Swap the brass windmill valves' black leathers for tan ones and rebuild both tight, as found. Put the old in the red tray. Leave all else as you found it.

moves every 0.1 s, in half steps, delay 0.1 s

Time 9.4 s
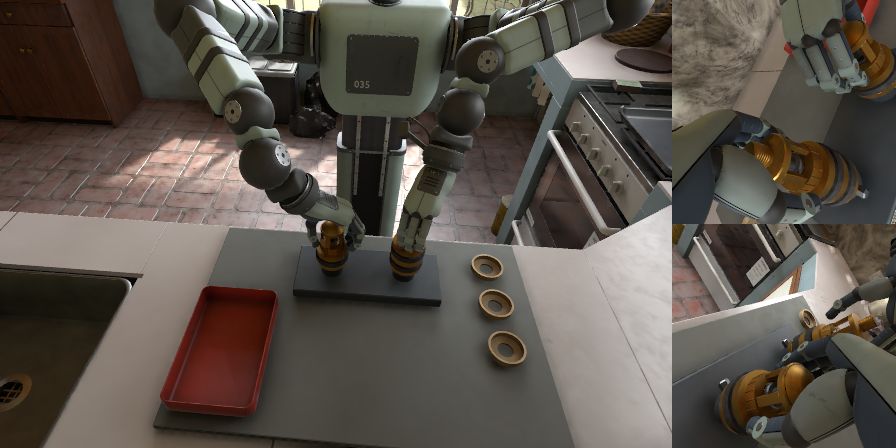C543 R500621373500600500600500506044t512511604i518568605m503568605r490568602e443546423 L533615370501600500557499582045t512490604i518431605m504432605r490432602e603538415

R499498502500614500500 L501498503499616502500
R499498502498616499500 L499498502500618500500i500503500
R501498503497616501500e508484501 L499498502500616500500i499503500
R501498503497612501500 L498500504499614502500i499503500
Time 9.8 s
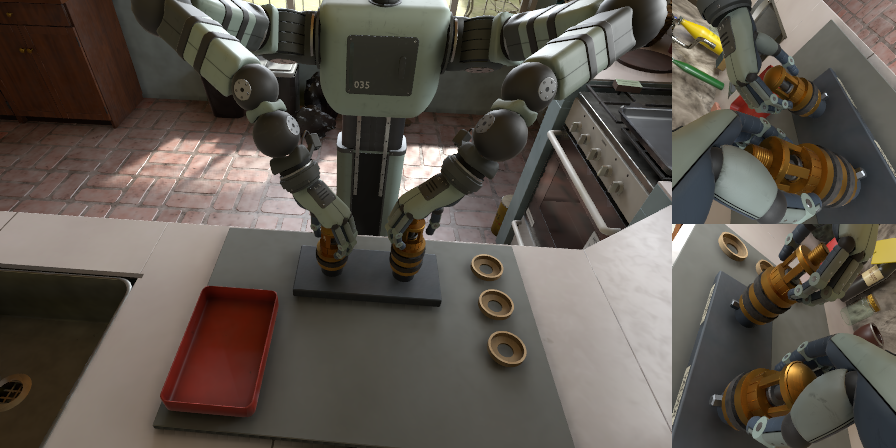C543 R500621373500600500573500431044t512511604i518568605m503568605r490568602e431546430 L533615370501600500599499514045t512490604i518432605m503432605r490432602e611544415

R503498499498610499500t500502500i500498500m500499500r500498500e570476466 L499500502501612503500t501498500i500502500m500502500r500502500
R501498498498608499500t500505500i500499500m500500501r500495500e594482457 L497500501502608501500t501495500i500501500m499500500r500505500
R503500499500604500500m500501500r500495500 L495500502500604500500m500499500r500505500
R502500501499572502500t500505500i500501500m500501500r500496500 L496498505500572500500t500495500i500499500m500499500r500504500
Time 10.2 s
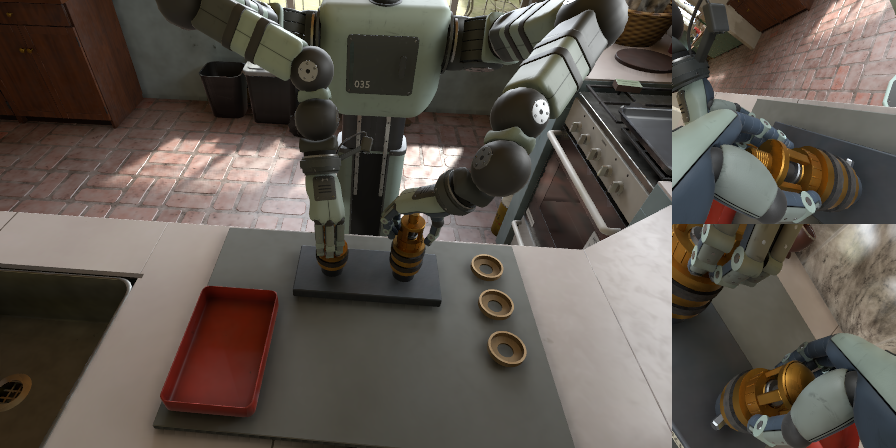C543 R500621373501600500503500400041t512513604i518567605m503568606r490565602e443541425 L532616369500600500579500439041t513487604i517434605m503433605r490435602e593543409

R501498503499534502500t501502500i500497500m500498500 L500496506500532500500t500499500i500502500m500501500
Rt501508499i500494500m500496500r500498500 Lt500493500i500505500m500503500r500502500
R501498503500500500500t502514497i499491499m500494499 L500498504500498500500t500487498i500508499m500505500
R499500502500466500500t502516497i499491499m500495499 L498500504501464498500t501483496i500509498m500505499
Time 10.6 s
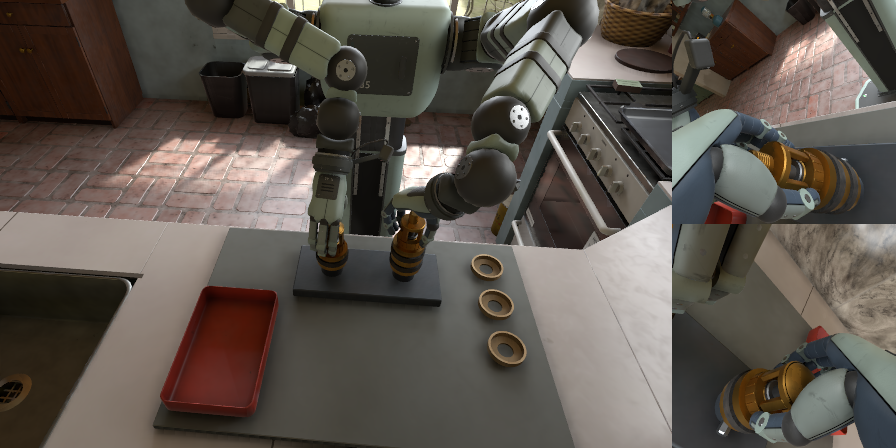C543 R500621373500600500479500402037t512516604i518565605m503566605r490562602e455539422 L532615370499600500563500422038t513486605i517436606m503434605r490438602e582543408

R499500502500422500500t502517497i499489498m500494499r500499500e416504530 L500500504501422498500
R498498504500396500500i500489498r500497500e407496546 L502498505500396500500t502482496i500510498m500505499r500503500
R498498504500390500500 L502498505500390500500
R501498503501386498500t500516496 L503498503500388500500i499511498
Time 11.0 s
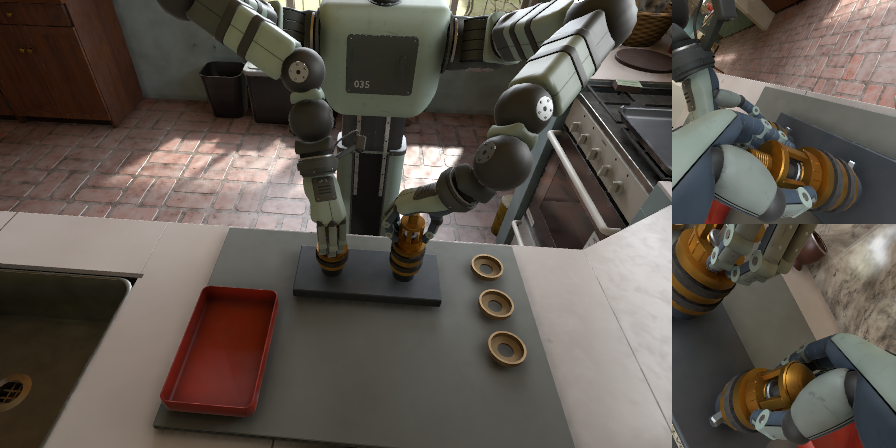C543 R500621373499600500533500405034t513517604i517565605m503564605r490560602e443538427 L532616370500600500594500467034t512483604i518437605m503435605r490440602e597544409

R499500502501384498500 L503498503500386500500t503484497e570510525
R499500502501382498500 L503498503500384500500
R502500501500384500500 L503498503500384500500
R502500501500384500500 L503500503500384500500e468474500
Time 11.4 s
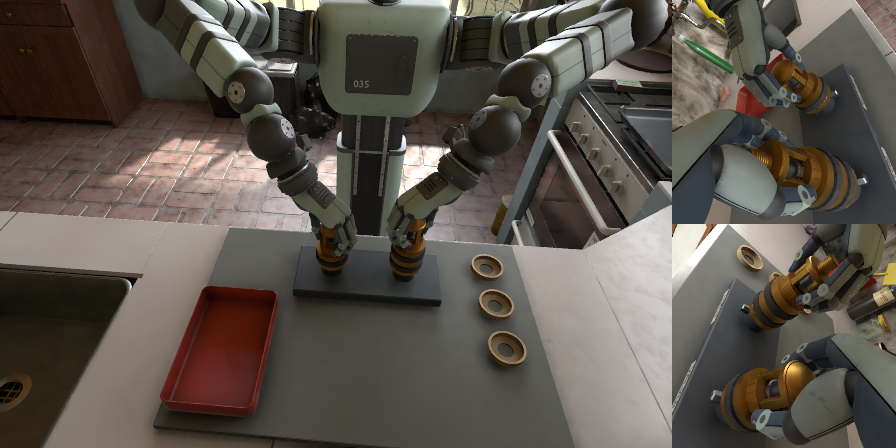C543 R500621373500600500592500460034t512518604i517565605m503564605r490558602e433543430 L532615370500600501589500546034t512482604i518436605m503435605r490442602e612545415

R502500501501386498500 L501500503498386499500
R502500501501388498500 L501500503499388497500t502486497i499513498m501507499
R502500501500390500500 L501500503501388498500e374464485
R504500502499410502500t500509498i500494499m500497499 L503500503500406500500t501492498i500507499m500504499
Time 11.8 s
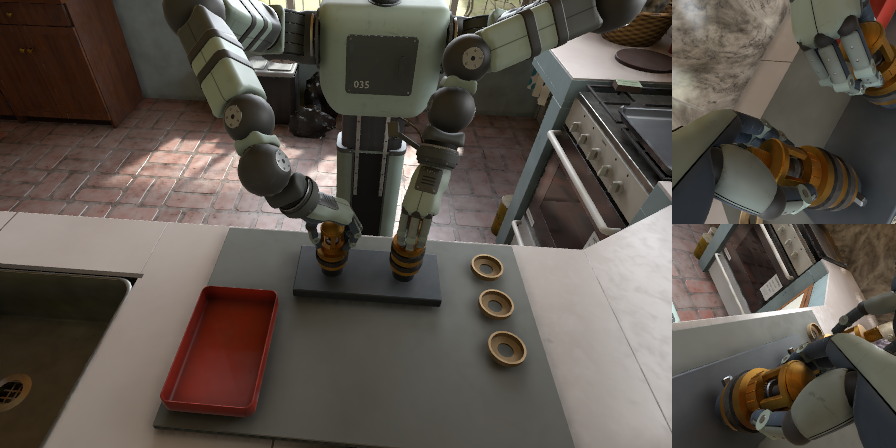C543 R499621372501600500592499539034t512518604i518565605m503564605r490558602e447545422 L532615370500600500529500596034t513482604i518435605m503435605r490442602e600537414

R504500502499450502500t500501500i500499500m500499500 L503500503498448499500t500499500i500501500m499500500
R503500503499504502500t500499500i500501500m500501500r500501500 L505500504499502497500t499500500i500499500m500499500r500499500
R502500505499560502500t499499500 L507500505501558498500t499500500m500499500
R502500505500596500500t499499500i500501500m500501500r500502500 L507500505503594499500t499500500i500499500m500499500r500498500
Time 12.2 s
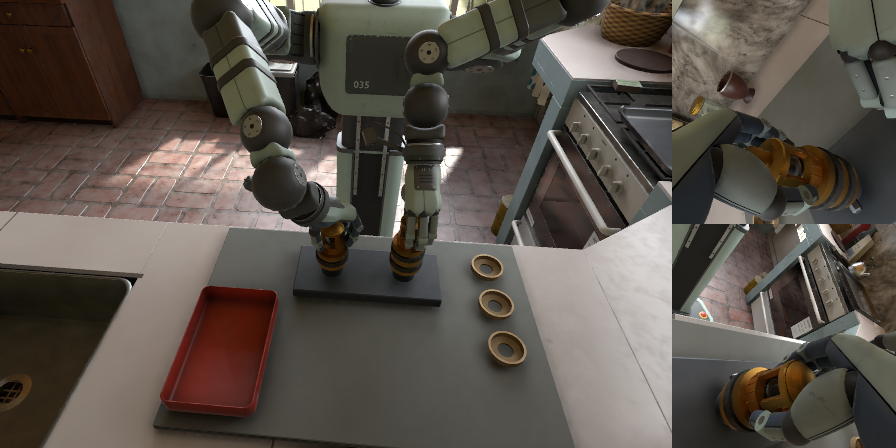C543 R500621372500600500581500558037t512516604i518566605m503565605r490559602e458545418 L532615370500600500506500600037t513483605i518434605m503434605r490441602e587534413

R502498505500608500500i500501500m500502500r500502500 L506498502500610500500t500501500m500498500r500498500
R502496505500610500500t501498500i500503500m500503500r500504500 L506498502499614502500t500503500i500498500m500496500r500496500e596552508
R500496504500612500500t501498500e429504540 L503498503499616502500i500498500m500496500
R500496504498614499500t501498500i500501500 L501498503499616502500m500498500
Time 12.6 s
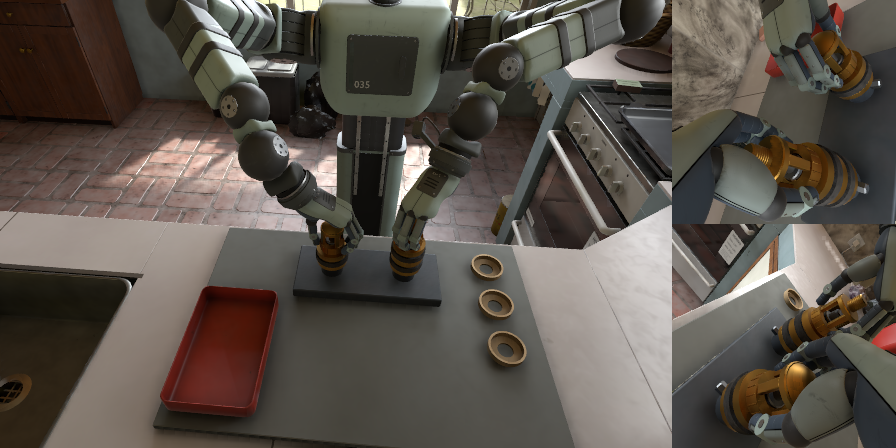C543 R500621373500600501599500485042t512513604i518568605m503567605r490562602e439544426 L533615370501600501574499568041t513485605i518431605m503431605r490438602e608541415

R499498502497616501500i500499500 L500498500499618502500m500501500
R500498500500616500500t500498500r500504500 L501498498499616502500t500501500m500503500
R500498500500614500500t500499500r500505500 L500498500499614502500t500503500i500501500r500496500
R500498500497610501500t500503500i500498500m501498500r500498500e581466473 L497500501500610500500t500498500i500502500r500501500
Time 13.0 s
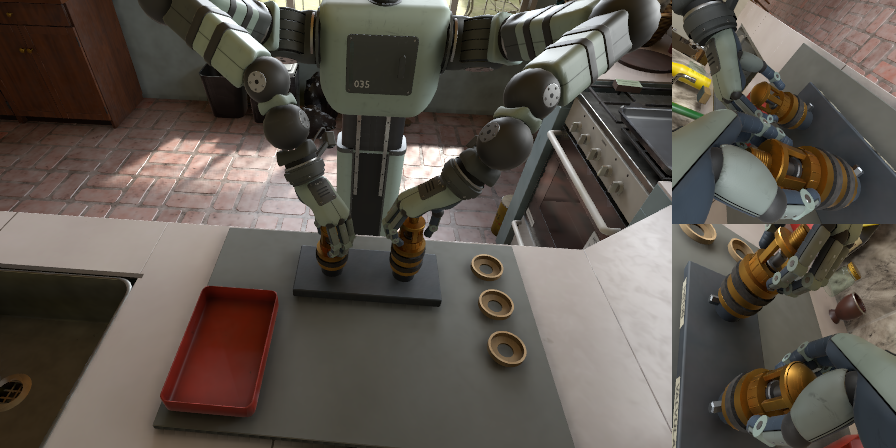C543 R500621373500600501555501417044t512511604i518568605m503568605r490565602e434541431 L533615370500600500600500491043t513487605i518430605m503431605r490437602e608545413

R502498501497610501500t500505500i500499500m501495500 L497500503502610501500t500496500i500505500m501504500r500502500
R502498501497602501500t500505500 L497498503502602501500i500505500m501505500
R502498501497568501500t500501500i500499500m500499500 L498496504500566500500t499500500i500505500m500505500
R501498503t501505499i500496499m500499499r500498500 L498498506500526500500t500499500i500501500m500501500r500502500
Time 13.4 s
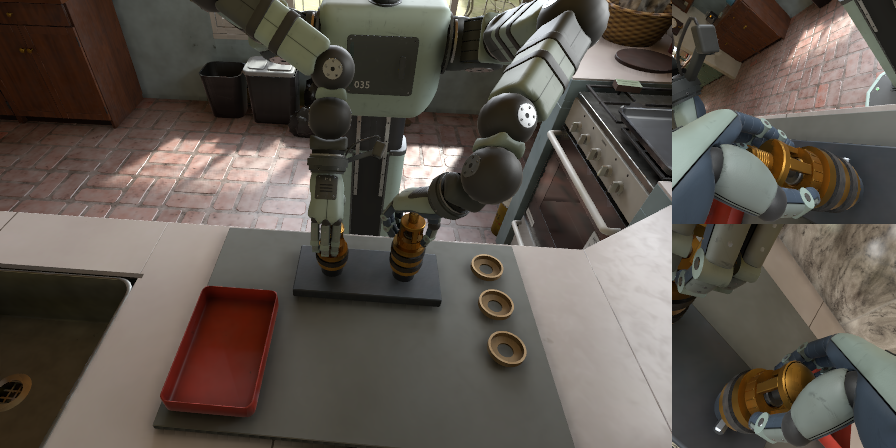C543 R500621373500600500486500401039t512515604i518567605m504565606r490562602e454534425 L532615369500600500567500426038t513485605i518434606m504435606r490438602e586543408

R500498504500506500500t501512498i500493499m500498499 L500498506500506500500t500492498i499503499m500501499
R501498503500494500500t501514497i500492499m500496499 L500500504500494500500t501485497i499507499m500503499
R499500502502458501500 L500500504500456500500t501481496i499508499m500504499
R499498502502416501500t501514497i499491499m500494499r500498500e409508527 L502498505500416500500t501483497i500508499
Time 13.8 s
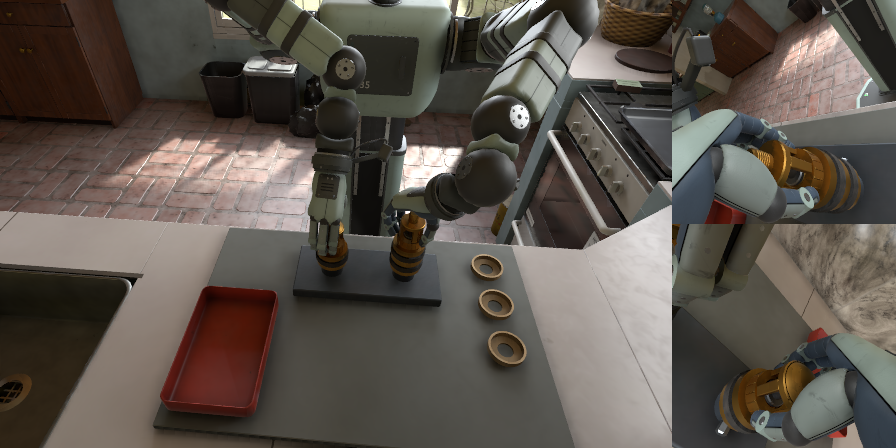C543 R500621373500600500484500401035t512517604i518565605m503565605r490561602e458534424 L532615369500600500566500425035t513484604i518436605m503436605r490439602e582543408

R498498504501394498500t502516497i499490499e404504538 L502498505501392498500t501485497m500504499r500502500
R498498504501386498500 L502498505501386498500t502484497i500509499m500506499e612524523
R501498503501384498500 L502498505500384500500t502484496
R501500503501382498500t501515497 L503498503500384500500
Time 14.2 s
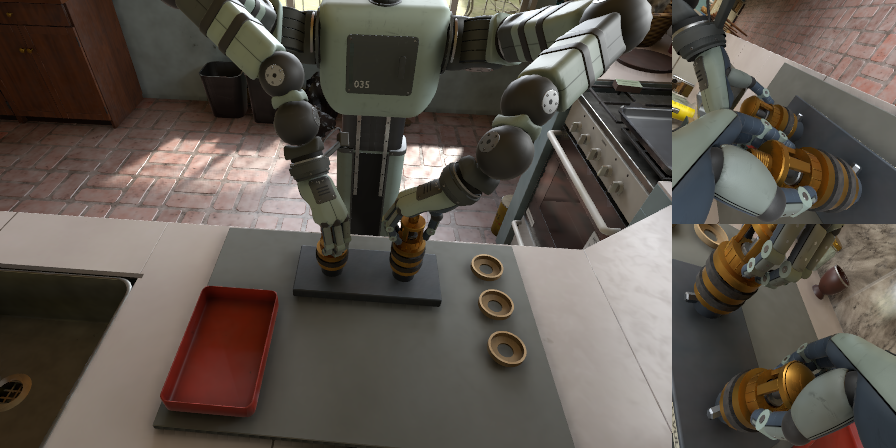C543 R500621373500600500556500417035t513517604i517565605m503564605r490559602e441535431 L532615370500600500600500492034t512483604i518436605m503435605r490441602e604545411

R501500503500382500500 L503498503500382500500i499510498
R502500501500384500500 L503498503500382500500e496484505
R502500501500386500500 L503500503500384500500
R502500501500388500500 L501500503498388499500
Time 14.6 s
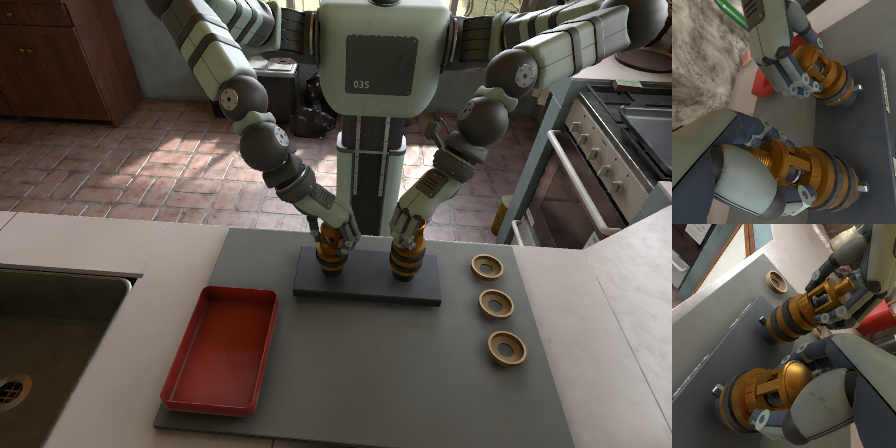C543 R500620372500600500599500485035t513517604i517564605m503564605r490559602e438541429 L532615370500600501573500568034t512482604i518435605m503435606r490441602e612545415

R501500503500388500500 L501500503499388497500
R501500503500390500500t499514497i500491499 L501500503501390498500t501487497i499510498
R501500503500420500500t499506499i500496500m500498500 L501500503501418498500t501494499i500505499m500503499
Rt500499500i500499500m500499500 Lt499500500i500499500m500499500
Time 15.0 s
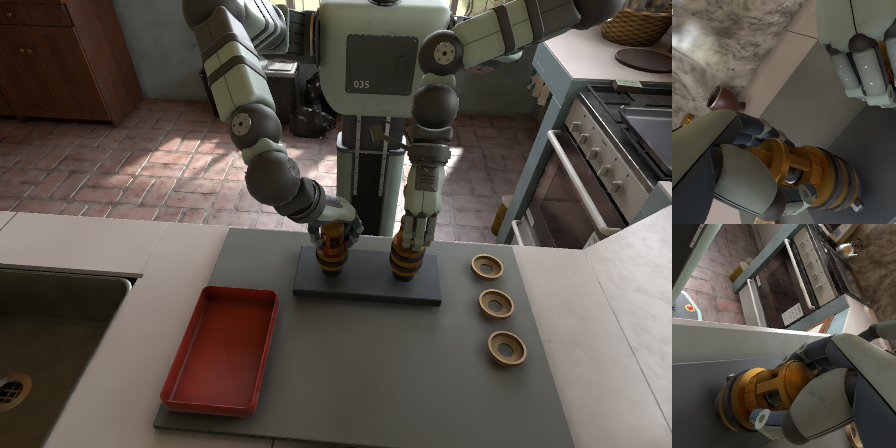C543 R500620372501600500580499560035t513517604i517565605m503564605r490559602e455544419 L531615370499600500506500600034t513482604i518435605m503435605r490441602e592536413

R503500503501524503500i500500499m500501500r500501500 L505500504501520498500r500499500
R502500505501574503500t500499500i500501500 L507500505500572500500t500501500i500499500m500499500
R502498505499602502500t500499500m500501500r500502500 L507498505500602500500m500499500r500498500
R502498505500610500500t501499500i500502500m500502500r500503500 L506498502499612502500t500502500i500499500m500498500r500497500
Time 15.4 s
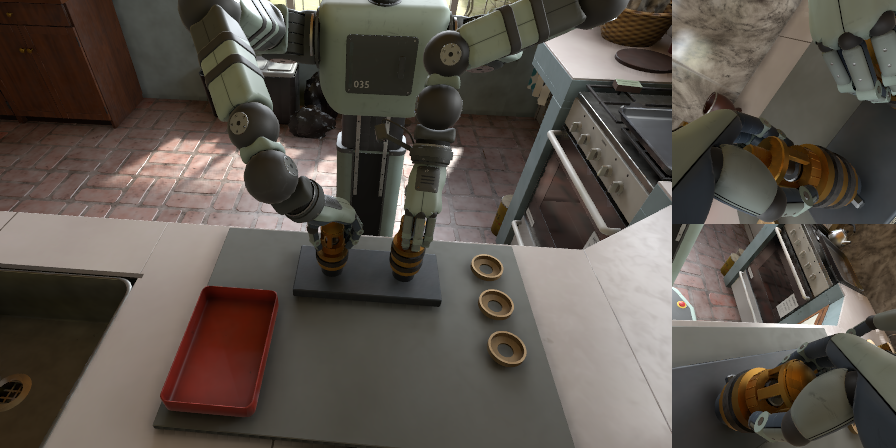C543 R500621372500600500593500537038t513515605i517566605m503565605r490560602e454543420 L532615370500600501528499596038t513484604i518433605m503433605r490441602e594536413

R502496505498610499500t501497500i500503500m500503500r500504500e421494543 L504496502499614502500t500503500i500498500m500497500r500496500
R500496504498612499500i500502500m500502500 L501496503499616502500m500497500
R498498504500614500500i499500500 L501496503497618501500i500499500m500499500
R499498502500616500500t500499500i500499500r500502500 L500498500499618502500m500501500e478520480
